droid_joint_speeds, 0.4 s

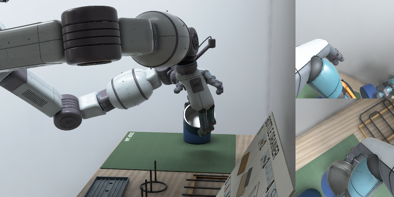R joints 133 42 -105 102 -89 72 -36, 779 -91 137, 10 67 -74, 21 -74 -64, 89, tips 21 2 153, 30 112 154, 6 111 154. L joints 68 31 -17 86 101 -61 24, 833 135 178, -21 -95 -25, -97 23 -7, 119, tips 22 14 152, 30 -130 153, 6 -130 155. Torso joints 400. Base. Camera 419 -1517 505, 14 97 -21, 99 -15 -2

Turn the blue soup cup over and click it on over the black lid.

[-0.14, 0.19, 0.17, 0.05, 0.20, -0.52, -0.07, 0.38, 0.000, 0.000, 0.000, 0.000, 0.000, 0.000, 0.000, 0.000, 0.000, 0.05, -0.02, -0.01, 0.08, -0.03, 0.05, 0.15, 0.00, 0.000, 0.000, 0.000, 0.000, 0.000, 0.000, 0.000, 0.000, 0.000, -0.003, 0.000, 0.000, 0.000]
